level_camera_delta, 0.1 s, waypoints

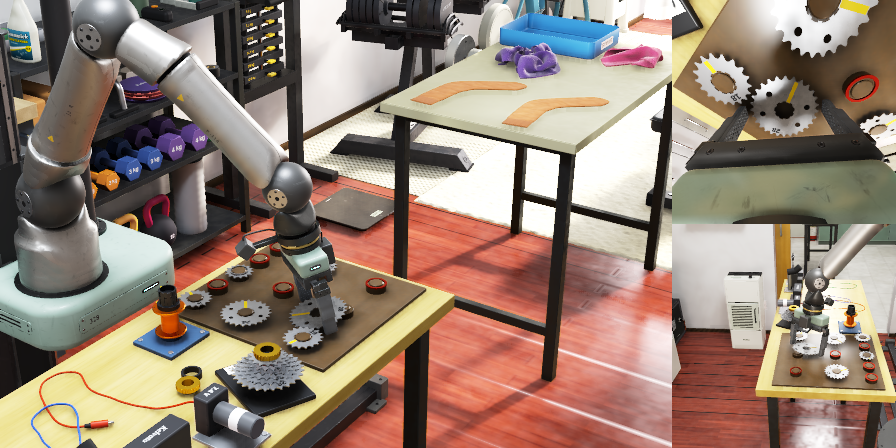R -41 883 1515, 18 98 5, -36 2 93, 107. Camera 900, -1 43 90, 100 1 0

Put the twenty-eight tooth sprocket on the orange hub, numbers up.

R499499500499500499460
